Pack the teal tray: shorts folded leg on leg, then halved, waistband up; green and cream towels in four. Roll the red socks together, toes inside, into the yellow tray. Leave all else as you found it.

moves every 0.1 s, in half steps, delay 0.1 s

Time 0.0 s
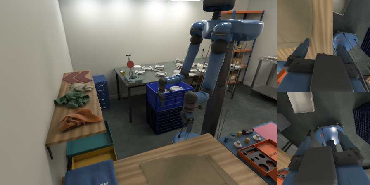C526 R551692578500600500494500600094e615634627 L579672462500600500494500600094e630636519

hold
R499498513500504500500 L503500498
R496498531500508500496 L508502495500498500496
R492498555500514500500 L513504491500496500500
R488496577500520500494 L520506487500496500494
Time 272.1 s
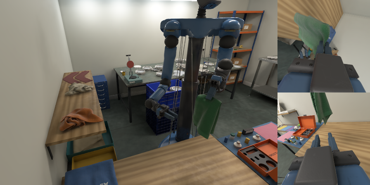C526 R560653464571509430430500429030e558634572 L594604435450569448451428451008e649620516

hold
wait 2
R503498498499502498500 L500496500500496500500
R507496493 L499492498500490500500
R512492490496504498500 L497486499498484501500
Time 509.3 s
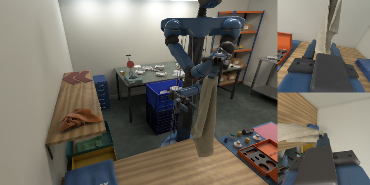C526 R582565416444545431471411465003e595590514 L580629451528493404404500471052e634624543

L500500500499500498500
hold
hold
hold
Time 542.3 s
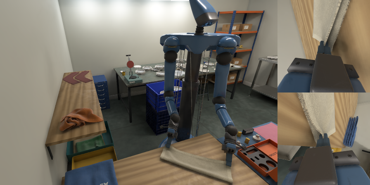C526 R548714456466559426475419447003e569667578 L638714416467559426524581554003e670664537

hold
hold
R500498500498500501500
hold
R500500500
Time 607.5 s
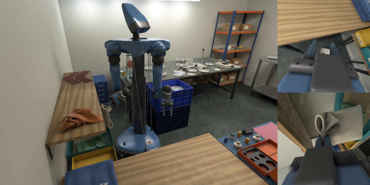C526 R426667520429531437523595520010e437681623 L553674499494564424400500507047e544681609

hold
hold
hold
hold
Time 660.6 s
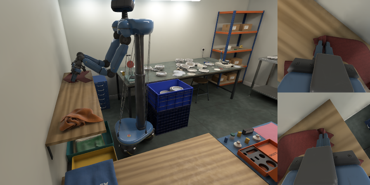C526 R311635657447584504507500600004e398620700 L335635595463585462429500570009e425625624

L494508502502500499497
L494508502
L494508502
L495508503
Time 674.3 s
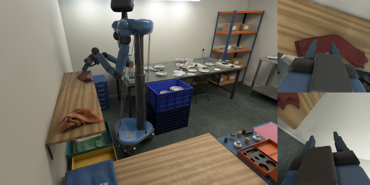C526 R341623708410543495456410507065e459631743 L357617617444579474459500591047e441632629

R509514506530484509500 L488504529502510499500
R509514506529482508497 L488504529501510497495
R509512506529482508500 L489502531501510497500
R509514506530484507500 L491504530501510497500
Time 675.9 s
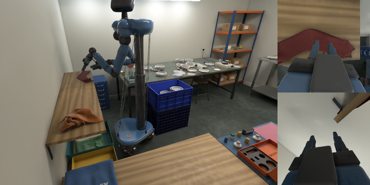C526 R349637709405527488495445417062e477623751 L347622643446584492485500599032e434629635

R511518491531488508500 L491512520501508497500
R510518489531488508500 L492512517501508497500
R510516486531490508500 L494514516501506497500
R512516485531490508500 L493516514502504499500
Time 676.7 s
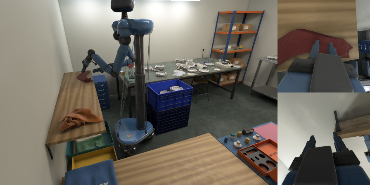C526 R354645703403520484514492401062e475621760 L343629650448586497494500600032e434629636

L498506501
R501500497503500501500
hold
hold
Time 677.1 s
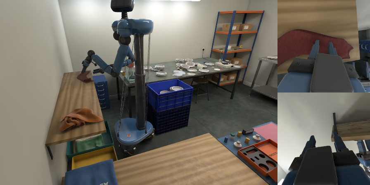C526 R355646702403519484517500401062e473622761 L342631651448586498495500600032e434629636

L500502500
L502506499
L503508498
L504510500
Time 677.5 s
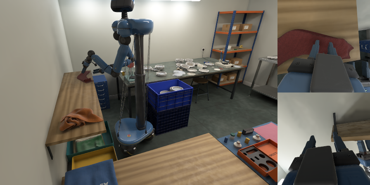C526 R355646702403519484517500401062e473622762 L343631651448586498495500600032e435629636

L504510500
hold
L500502500
L500500500500500500497
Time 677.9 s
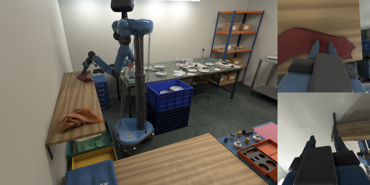C526 R355646702403519484517500401062e473622761 L343633651448586498495500600032e436630635

hold
hold
L500500500
hold
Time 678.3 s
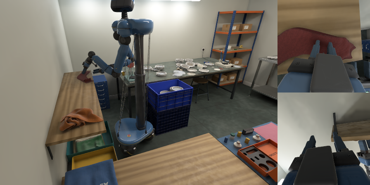C526 R355646702403519484517500401062e473622761 L343633651448586498495500600029e436630635

hold
hold
L500502500
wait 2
L500500500
L497502499
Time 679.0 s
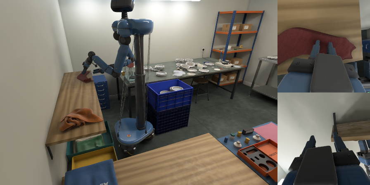C526 R355646702403519484517500401062e473622761 L343634651448586498495500600029e436630635

hold
L500500500
L499500503
L497500507
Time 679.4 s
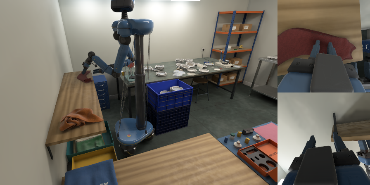C526 R355646702403519484517500401062e473622762 L343634651448586498495500600029e436630635

L496500512
L494500516
L491500520
L492500522
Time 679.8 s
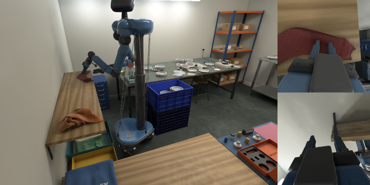C526 R355646702403519484517500401062e473622761 L342634653448586498495500600029e435629636

L492500522
L491500520
L491500520
L491500520
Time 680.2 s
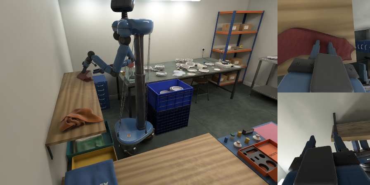C526 R355646702403519484517500401062e473622761 L340634658448586497495500600029e433628638

L491500520
L491500520
L491502520
L491504520
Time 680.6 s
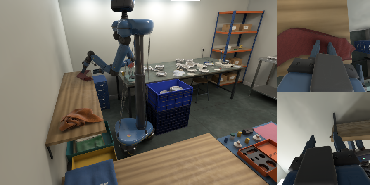C526 R355646702403519484517500401062e473622761 L338634662448586498495500600029e431627640

L491504520
L491504520
L491502520
L492502522
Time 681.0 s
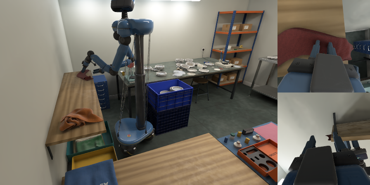C526 R355646702403519484517500401062e473622761 L336635667448586497495500600029e429626642

L492502522
L492500522
L492500522
L491500520
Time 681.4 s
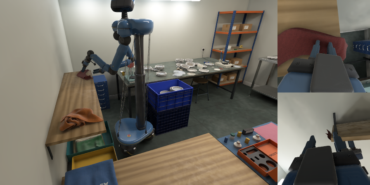C526 R355646702403519484517500401062e473622761 L334634671448586497495500600029e428625644

L491500520
L491500520
L493500519
L495500515
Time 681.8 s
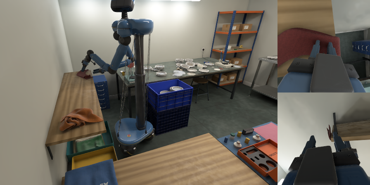C526 R355646702403519484517500401062e473622762 L332634676448586497495500600029e426623647

L497500509
hold
hold
hold
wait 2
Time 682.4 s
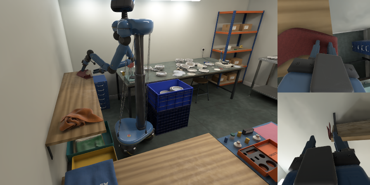C526 R355646702403519484517500401062e473622762 L332634677448586498495500600029e425623648

hold
R498502497 L500502500
R497504492498498501500
R492504488499498503500 L500502500
R487506487499498503500 L502502499
R485506488499498503500 L503504501
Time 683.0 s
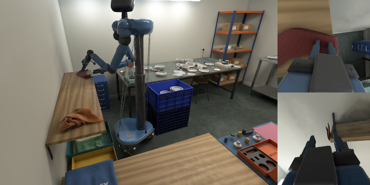C526 R354647700403518483518500402062e471622761 L332634677448586498495500600029e425623648

R484504489499498503500 L507502503
R482502490 L509502503
R483502492500498500500 L509502503
R481502493500498500500 L509502503
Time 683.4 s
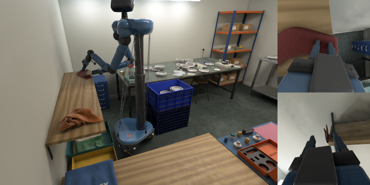C526 R350648698403516481519500402062e469625757 L333634678448585498495500600029e426623648

R481502493501498502495 L509502503
R481502493 L508502502
R481500493498498501492 L508502502
R481502496498498501500 L508502502
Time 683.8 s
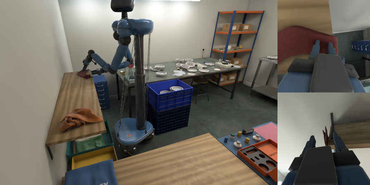C526 R346648696403516480520501402062e467627754 L335634678448585498495500600029e427624648

R481502496499498503497 L508502502
R481500496 L507502503
R481502496
R479502497 L503502501
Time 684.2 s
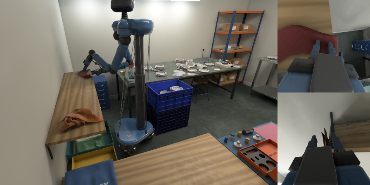C526 R342649695403514479522500402051e465628750 L336634679448585498495500600029e428624648

R481502496
R481502496
R481502496
R481502496
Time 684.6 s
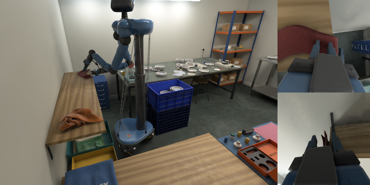C526 R337649694403514479522500402051e462630747 L336634679448585498495500600029e428624648

R481502496
R486500497
R492500498
R494500499
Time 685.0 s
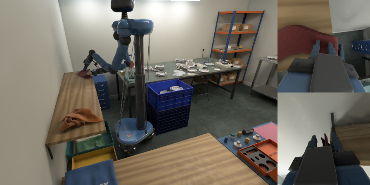C526 R333650693403514479522500402051e459631744 L336634679448585498495500600029e428624648

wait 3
R500500500500500500460
R500500500500500500460
R500500500500500500460
hold
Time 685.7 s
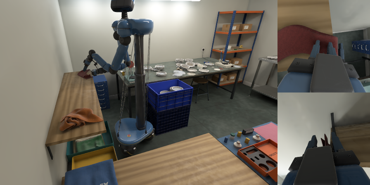C526 R333650693403514479522500402051e459631744 L336634679448585498495500600029e428624648

R500498500500500500460
hold
R500500500
hold
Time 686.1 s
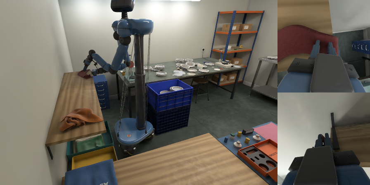C526 R333650693403514479522500402009e459631744 L336634679448585498495500600029e428624648

hold
hold
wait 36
R503496508496500500500 L502492499
R504492517492500498500 L502478496499500503503
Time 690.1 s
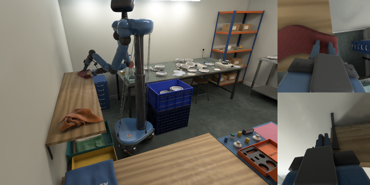C526 R333650693403514479522499402008e459631744 L336634679448586498495500600029e428624648

R504486521486502497500 L502462492500502507500
R504482521478504495500 L504456488498506508507
R503482515472504494500 L505458482494514509500
R501482509471504492500 L507464477489522509504
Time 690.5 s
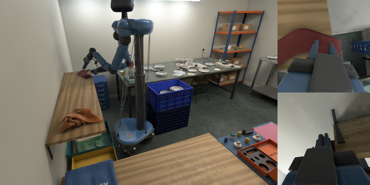C526 R333647697403514478520486403008e462630744 L337626677444583498499501600036e427624648

R500480504469504492500 L509468470489526509500
R499480503469504492500 L510472467488526508504
R499480503469504492500 L511474465488524508500
R499482503469504492500 L513476465488524508505
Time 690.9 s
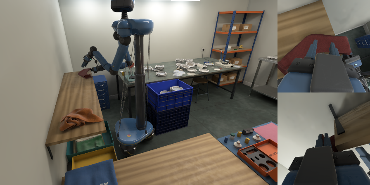C526 R333642698404515478515462409008e463630743 L339619670439579503518510598043e429626644

R499482503469504492500 L513478465489524509500
R501482502467504490500 L512478466489524509503
R500480500467504490500 L511480469488524510500
R500482500470504491500 L509482473488524510503
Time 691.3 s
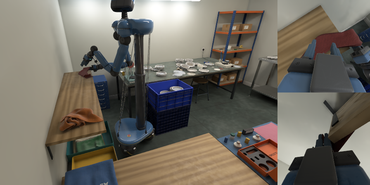C526 R333638699404517477509440421008e464630743 L342614663435575508535520592051e432628640

R500482500470506491500 L508484476486522511500
R502482499469506492500 L508482478486522511503
R501480497469506492500 L508482478486522511500
R501482497469504492500 L509484480486522511503
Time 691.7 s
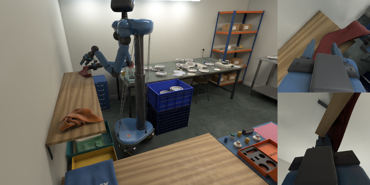C526 R334634698405518476501423437008e464630742 L344610657430570513548533581057e435629636

R501482497469504492500 L509484480486522511500
R502482496470506491500 L509486480486524511503
R501482494470506491500 L507486481486524511500
R501482494467504490500 L507486481487522513503
